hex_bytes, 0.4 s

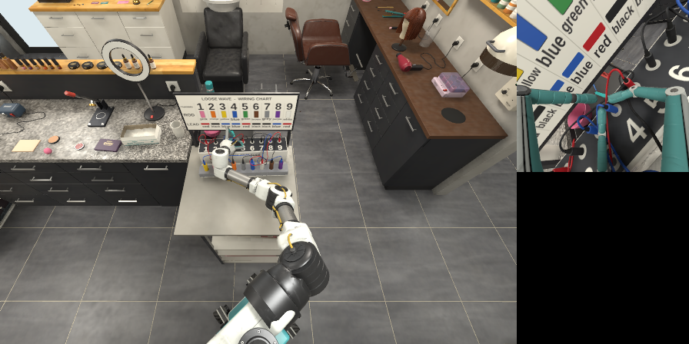R -145 1017 894, 15 45 88, 16 86 -48, 20, tips 0 -17 167, 15 9 167, -14 6 166. Base. Head -42 57. Camera 2043, 0 85 53, 100 0 0

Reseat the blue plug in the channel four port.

8058037F4800800800DD98008138007F67F38057F5819811800800800800800
